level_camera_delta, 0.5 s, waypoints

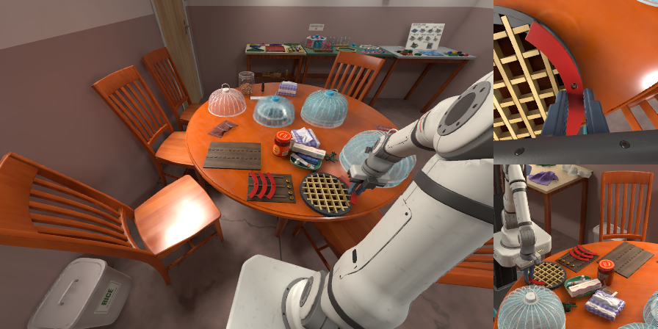R 427 547 368, 0 100 0, 98 0 -21, 18. Camera 597, 0 73 68, 100 0 0

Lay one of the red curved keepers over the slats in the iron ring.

R500507501500500500482
